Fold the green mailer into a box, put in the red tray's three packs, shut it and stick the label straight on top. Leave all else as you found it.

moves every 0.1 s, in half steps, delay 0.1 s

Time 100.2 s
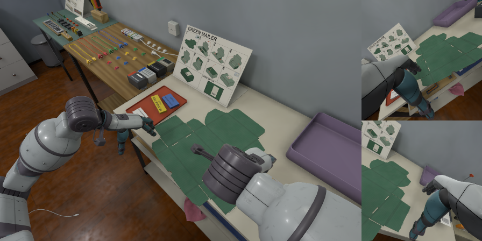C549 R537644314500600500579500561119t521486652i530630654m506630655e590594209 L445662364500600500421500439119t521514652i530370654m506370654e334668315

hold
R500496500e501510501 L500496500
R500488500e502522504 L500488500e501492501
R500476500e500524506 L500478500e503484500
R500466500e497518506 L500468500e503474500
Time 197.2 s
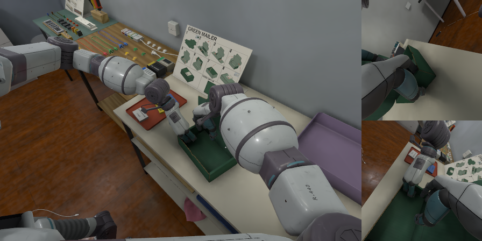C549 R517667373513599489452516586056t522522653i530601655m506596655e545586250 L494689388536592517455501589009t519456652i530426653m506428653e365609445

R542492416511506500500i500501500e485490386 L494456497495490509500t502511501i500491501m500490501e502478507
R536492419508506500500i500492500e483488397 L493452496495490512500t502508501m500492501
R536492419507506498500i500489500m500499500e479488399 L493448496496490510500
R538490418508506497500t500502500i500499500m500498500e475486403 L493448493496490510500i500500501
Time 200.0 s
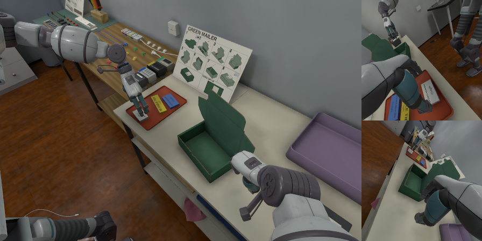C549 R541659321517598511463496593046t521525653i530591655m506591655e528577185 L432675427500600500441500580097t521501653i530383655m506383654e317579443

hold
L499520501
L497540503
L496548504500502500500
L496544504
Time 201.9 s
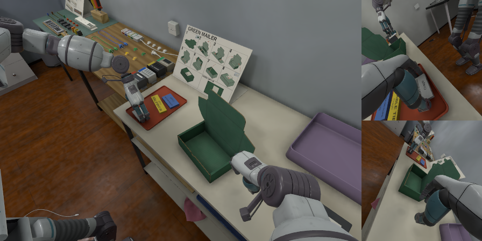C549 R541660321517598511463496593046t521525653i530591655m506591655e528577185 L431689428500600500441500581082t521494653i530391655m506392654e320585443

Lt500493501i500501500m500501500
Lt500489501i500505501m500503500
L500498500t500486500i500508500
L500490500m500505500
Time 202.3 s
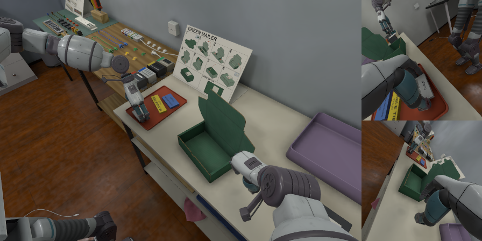C549 R541659321517598511463496593046t521525653i530591655m506591655e528577185 L431689427500600500441500581081t521492654i530391655m506391655e320585443

L500478500
L500462500t501489500
L500452500
L501466501
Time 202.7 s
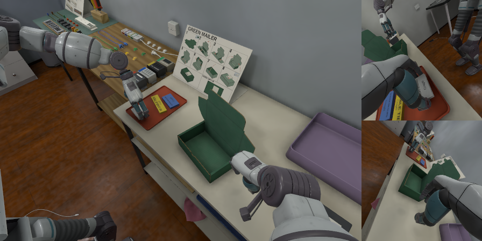C549 R541659321517598511463496593046t521525653i530591655m506591655e528577185 L431683427500600500441500581079t521492653i530392655m506392655e319583443

L500488500
hold
hold
L529466478
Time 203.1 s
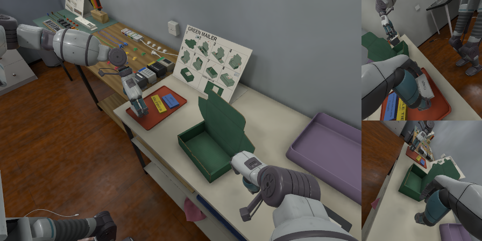C549 R541660321517598511463496593046t521525653i530591655m506591655e528577185 L431680428500600500441500581079t521492653i530392655m506392655e317581443

L560432452500498500500e529498513
L582436437500486500500e540504515
L591462431500474500500e549518515
L596478428499468499500e557528515
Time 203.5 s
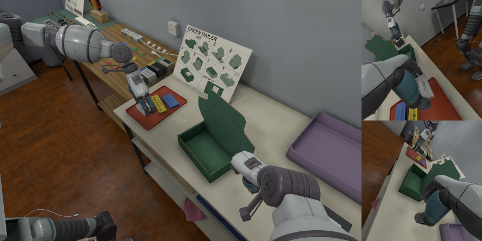C549 R541659321517598511463496593046t521525653i530591655m506591655e528577185 L445669417499600500436499576079t521492653i530392655m506392655e323581445

L596486428499468499500e566532514
L596490425500472497500e576536512
L596492422500476497500e587540509
L594498418500486497500e598544506
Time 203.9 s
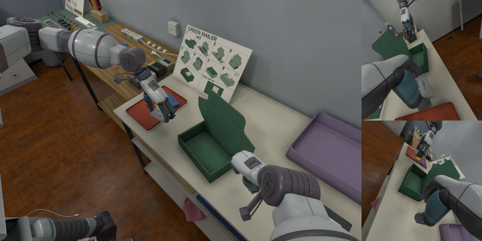C549 R541659321517598511463496593046t521525653i530591655m506591655e528577185 L465666402499600500420499560079t521492653i530392655m506392655e338588448

L594500418t499489500e606544503
L593504420
L592502421
L593502420
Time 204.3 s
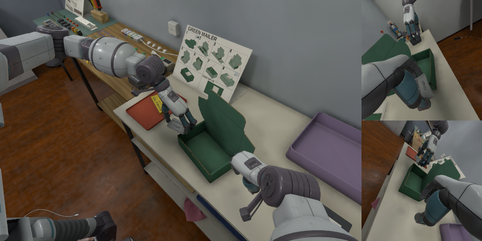C549 R541660321517598511463496593046t521525653i530591655m506591655e528577185 L486666384499600500418500557080t521492653i530392655m506392655e361598449

L592506421e615536475
L593526431e609536470
L587546447e595540465
L553558470e554538471
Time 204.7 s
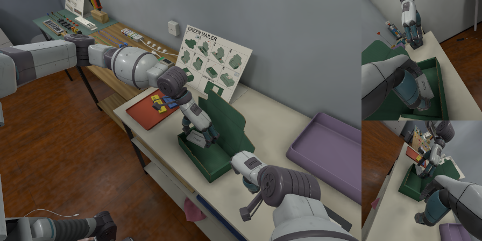C549 R541659321517598511463496593046t521525653i530591655m506591655e528577185 L506670369499600500418499557080t520492653i530392655m506392655e386606444

L518558492
L500562503
L497560503
L500546503
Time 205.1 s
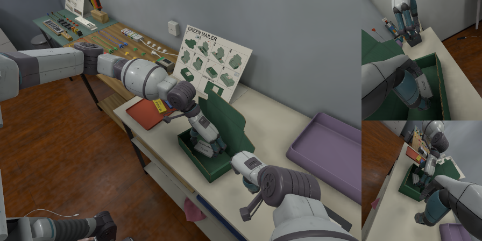C549 R541659321517598511463496593046t521525653i530591655m506591655e528577185 L511683366500600500418500557080t520492653i530392655m506392655e394614439

L501532501t500491500i500505500m500503499
L501516501t500497500i500502500m500501500
L499506501t500501500i500499500m500499500
hold
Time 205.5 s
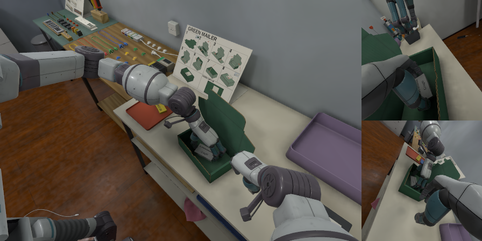C549 R541660321517598511463496593046t521525653i530591655m506591655e528577185 L511689367500600500418500557081t520493653i530392655m506391655e393617437

Lt500501500i500499500m500499500
Li500499500m500499500
Lt500503500i500497500m500497500
Lt500504500i500496500m500496500
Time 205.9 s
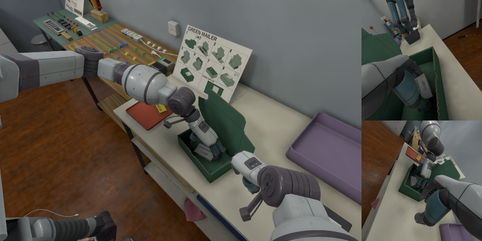C549 R541659321517598511463496593046t521525653i530591655m506591655e528577185 L511689367500600500418500557084t520494653i530390655m505390655e393617437

hold
hold
L500494500t501500500
L499470499t501500500
